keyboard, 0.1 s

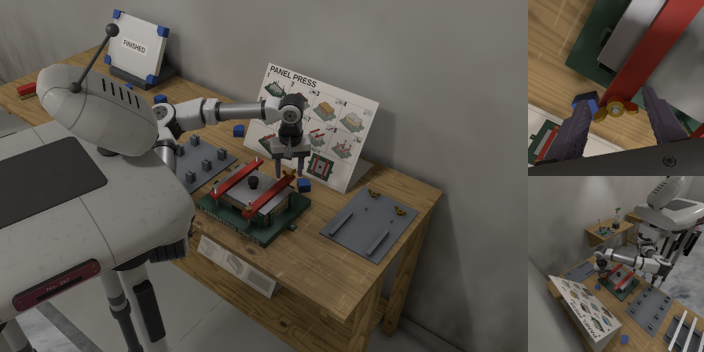R 70 927 1112, 0 100 0, -99 0 -12, 54. Base. Camera 1029, 0 65 76, 100 1 0

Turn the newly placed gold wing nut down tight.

> d1 r2 w7
